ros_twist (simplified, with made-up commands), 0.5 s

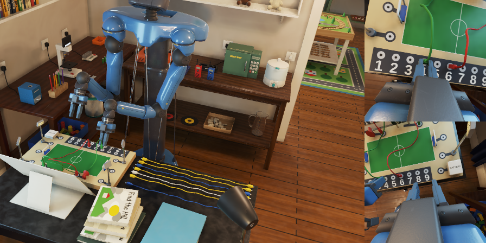R 444 -298 172, 54 0 -84, -1 -100 0, 35. L 503 -92 70, 53 1 -85, 1 -100 0, 12. Base. Camera 1933 716 1306, -81 -20 -55, -29 95 8

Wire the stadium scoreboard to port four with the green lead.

right_twist: {linear: {x: 0.000, y: 0.000, z: 0.000}, angular: {x: 0.00, y: 0.00, z: 0.00}}
right_gripper: {position: 0.035}
left_twist: {linear: {x: -0.001, y: 0.000, z: -0.037}, angular: {x: 0.00, y: 0.00, z: 0.00}}
left_gripper: {position: 0.000}
cmd_vel: {linear: {x: 0.000, y: 0.000}, angular: {z: 0.000}}
